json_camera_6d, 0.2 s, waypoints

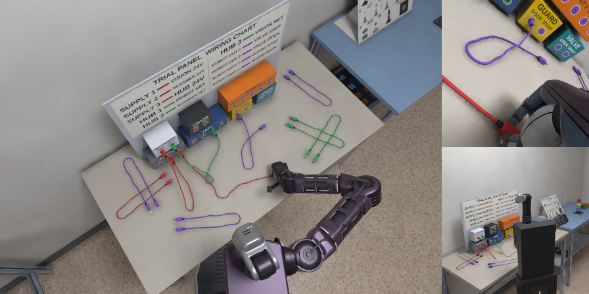R 241 121 1364, 6 38 93, -22 -90 38, 3, tips 13 27 104, 14 49 106, 5 37 55, -8 34 50, -18 33 45. Base. Camera 1322, -1 -38 -92
{"arm": {"position": [0.241, 0.121, 1.364], "rotation": [-0.974, 0.225, -0.031, -0.220, -0.899, 0.378], "gripper": 0.003, "thumb": [0.013, 0.027, 0.104], "index": [0.014, 0.049, 0.106], "middle": [0.005, 0.037, 0.055], "ring": [-0.008, 0.034, 0.050], "little": [-0.018, 0.033, 0.045]}, "base": [0.000, 0.000, 0.000]}

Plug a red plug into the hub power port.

{"arm": {"position": [0.239, 0.119, 1.366], "rotation": [-0.947, 0.321, 0.000, -0.298, -0.882, 0.365], "gripper": 0.000, "thumb": [0.014, 0.035, 0.102], "index": [0.015, 0.040, 0.102], "middle": [0.005, 0.037, 0.054], "ring": [-0.008, 0.034, 0.049], "little": [-0.017, 0.033, 0.044]}, "base": [0.000, 0.000, 0.000]}
